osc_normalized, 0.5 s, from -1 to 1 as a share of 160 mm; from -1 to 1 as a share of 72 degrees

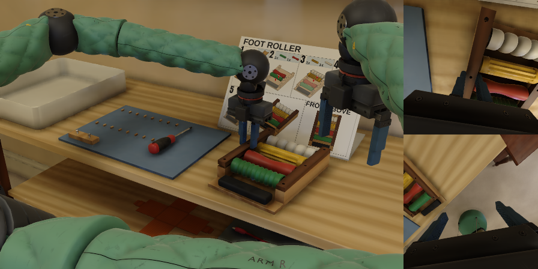R 603 -498 249, 1 0 -100, -48 -88 -1, 110. L 829 -184 66, 0 0 -100, -9 -100 0, 23. Base. Camera -125 -674 611, 75 50 -44, 56 -83 0

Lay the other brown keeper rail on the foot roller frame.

[0.000, 0.003, 0.002, 0.000, 0.000, 0.000, -1.00, -0.001, 0.001, -0.042, 0.000, 0.000, 0.000, 1.00, 0.000, 0.000, 0.000]
